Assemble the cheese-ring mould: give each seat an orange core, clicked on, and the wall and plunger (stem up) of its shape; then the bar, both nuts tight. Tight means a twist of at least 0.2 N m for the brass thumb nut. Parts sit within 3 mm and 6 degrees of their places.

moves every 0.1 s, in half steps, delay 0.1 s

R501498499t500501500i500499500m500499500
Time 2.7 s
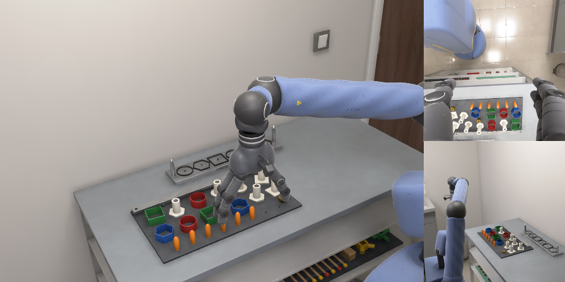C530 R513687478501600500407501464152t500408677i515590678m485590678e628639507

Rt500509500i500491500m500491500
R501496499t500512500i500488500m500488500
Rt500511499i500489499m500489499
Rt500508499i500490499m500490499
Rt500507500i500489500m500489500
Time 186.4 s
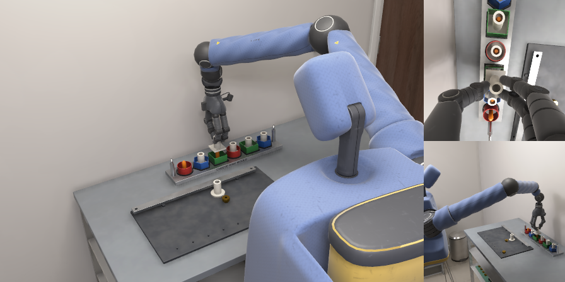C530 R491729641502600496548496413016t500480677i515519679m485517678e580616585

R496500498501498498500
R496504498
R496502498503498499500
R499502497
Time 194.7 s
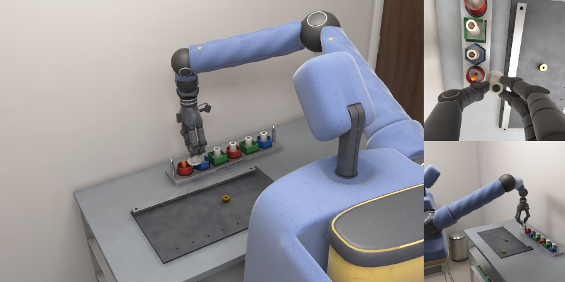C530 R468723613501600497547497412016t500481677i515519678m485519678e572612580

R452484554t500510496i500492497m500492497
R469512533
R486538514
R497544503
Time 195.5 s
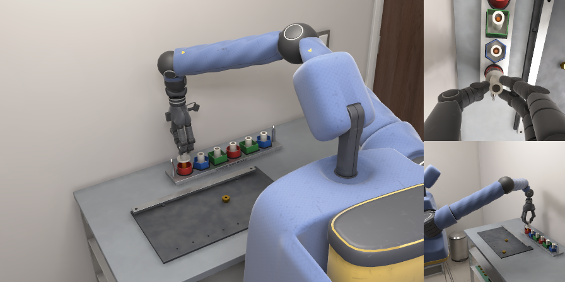C530 R459729624501600497547497412015t500481676i515519678m485518678e556619578

hold
hold
R498500499
R497504501501500498500
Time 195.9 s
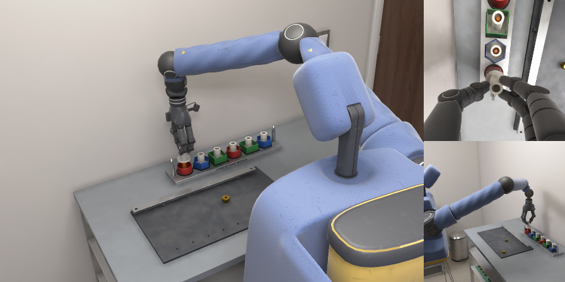C530 R459729624501600497547497412015t500481676i515519678m485518678e557619578

hold
R498502499
R501508498
R501518498
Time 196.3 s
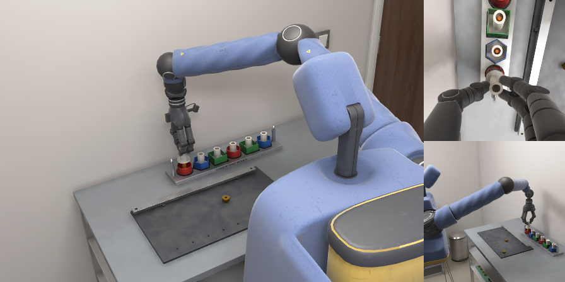C530 R459731624502600497547497412015t500481676i515519678m485518678e555620578

R501522498
R499524497
R499524497
R499522497
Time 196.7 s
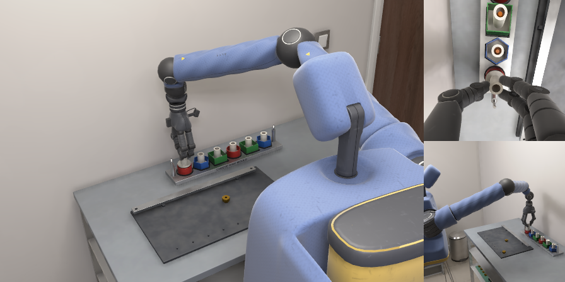C530 R459736625502600497547497412015t500481676i515519678m485518678e555623579

R501522498
R502522496
R500520496
R499514497t500506498i500495499m500495499
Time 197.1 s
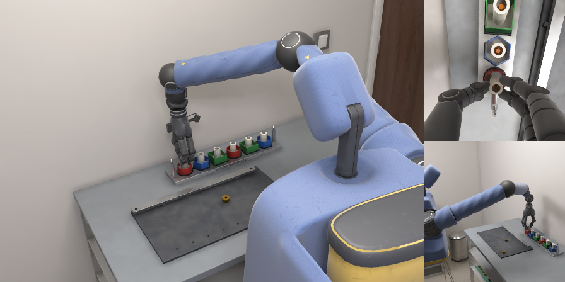C530 R459741624501600497547497412015t500481676i515519678m485518678e555626581

R499508497
hold
Ri500494498
Rt500507497m500494498
Rt500506498i500495498m500495498
Rt500502500i500499500m500499500
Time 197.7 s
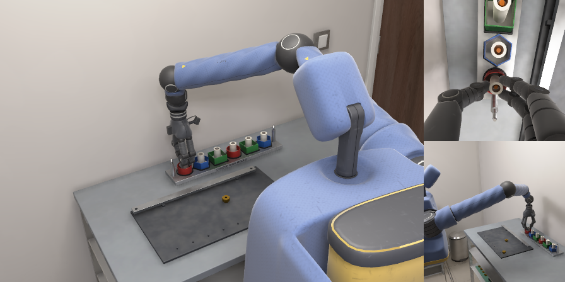C530 R459743624501600497547497412016t500480677i515519678m485519678e555627581

R501500498t500499500i500501500m500501500
Rt500498500i500502500m500502500
Rt500497500i500504500m500504500
R499500497t500496500i500505500m500504500
R499496497t500490500i500508500m500509500
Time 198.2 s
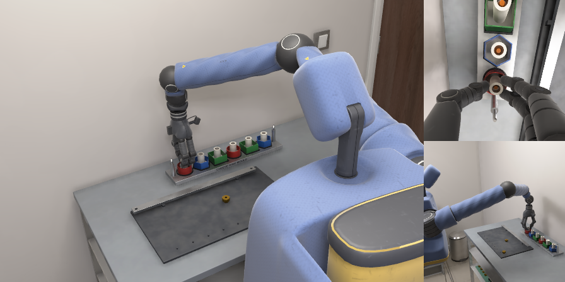C530 R459743625501600497547497412022t500478676i515523678m485522678e555627581

R499484497t500489500i500506500m500507500
R499466497t500494500m500504500
R500444496t500499500i500501500
R502434490t500501500i500501500m500501500e499466487
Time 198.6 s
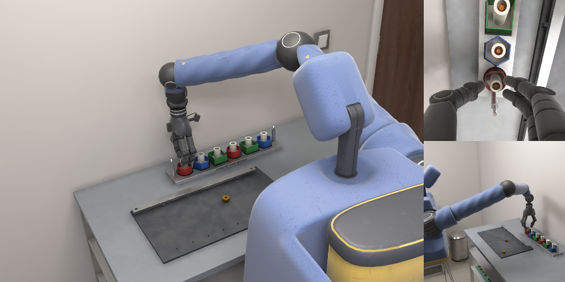C530 R459736625501600497547497412037t500469677i515528678m485528678e556624580

R509442473t500499500i500501500e515464491
R515462452502502501500t500499500e530472501
R523488432e547484511
R532510416e553496517
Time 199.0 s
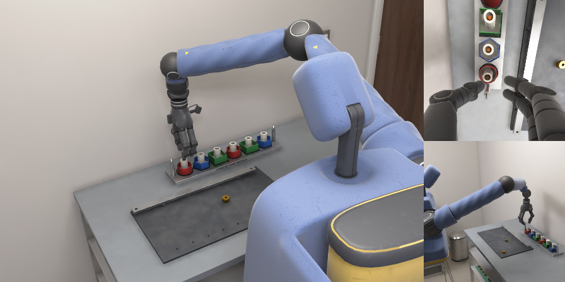C530 R463728616501600499547499412038t500469677i515529678m485529678e564616580

R535526408500500500500e553506519
R532532410502500501500e546512519
R529534419e536516517
R523532434e524518514
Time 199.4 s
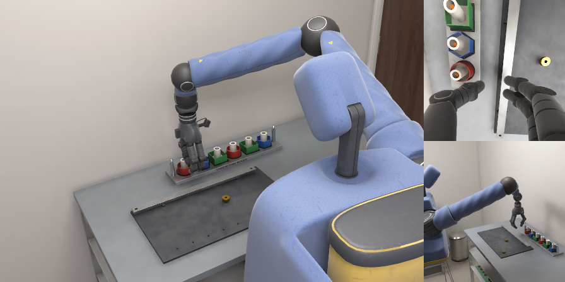C530 R469734599500600501547501412038t500469677i515529678m485529678e573616583

R514532460498502499500e511522511
R506526481
R500514494
hold
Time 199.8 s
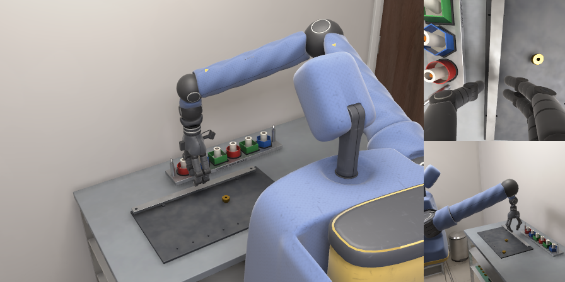C530 R472741592500600500546500411038t500469677i515529678m485529678e576619585

hold
hold
R500510500
R501524503
R499538502500498500500
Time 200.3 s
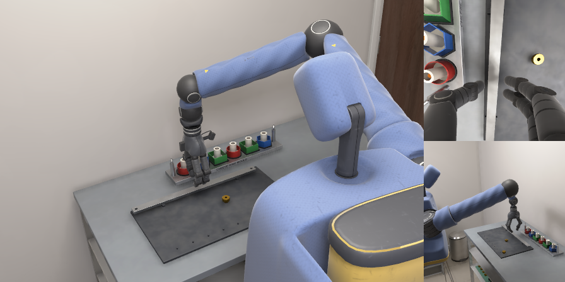C530 R472742592500600500546500411038t500469677i515529678m485529678e576621585

R498544499t500504500i500495500m500495500
R499538497t500505500m500494500
R501526498t500505500i500495500
R499512497t500505500i500494500m500494500
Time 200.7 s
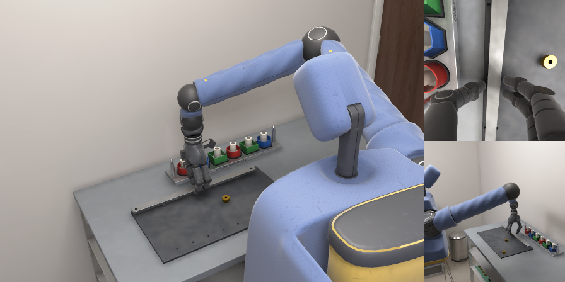C530 R472751593500600500547500412030t500472677i515525678m485525678e575627587

Rt500505500i500495500m500494500
Rt500501500i500494500m500494500
Rt500504499i500497499m500496499
Rt500511496i500492497m500491497
Rt500519492i500487494m500487494
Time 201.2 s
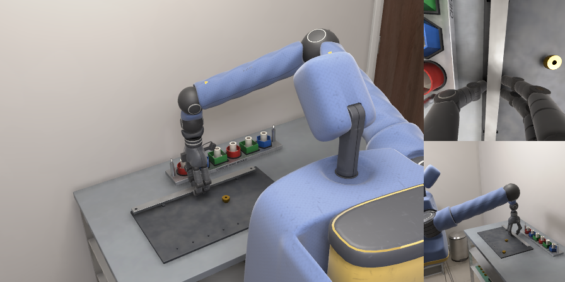C530 R472752593500600500547500412024t500475677i515521678m485521679e574627587

Rt500521492i500486495m500485494
Ri500485495m500485494
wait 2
R501482498
R501466498
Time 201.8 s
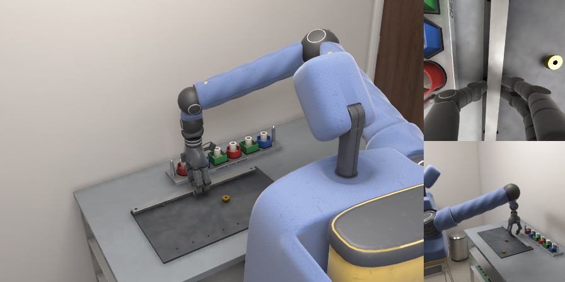C530 R472752593500600500547500412022t500476676i515521678m485521678e575627587

R499442497e506466490
R499422497
R499408497
R501410503
